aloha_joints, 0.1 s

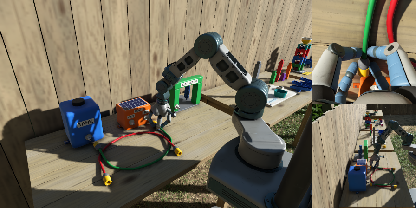R joints 50 -65 41 104 3 26 -28, 589 -37 22, 16 -1 -99, 75 65 11, 28, tips 0 -19 157, 22 0 157, 0 28 158, -30 0 158. Torso joints 567. Base. Camera -45 639 630, 62 -64 -45, -72 -70 1
[0.876, -1.126, 0.715, 1.815, 0.056, 0.461, -0.484, 0.17, 0.000, -0.019, 0.157, 0.022, 0.000, 0.157, 0.000, 0.028, 0.158, -0.030, 0.000, 0.158, 0.567, 0.000, 0.000, 0.000]

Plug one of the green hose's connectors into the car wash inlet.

[0.875, -1.125, 0.718, 1.813, 0.055, 0.462, -0.485, 0.00, 0.000, 0.010, 0.136, -0.023, 0.000, 0.121, 0.000, -0.024, 0.121, 0.023, 0.000, 0.120, 0.567, 0.000, 0.000, 0.000]
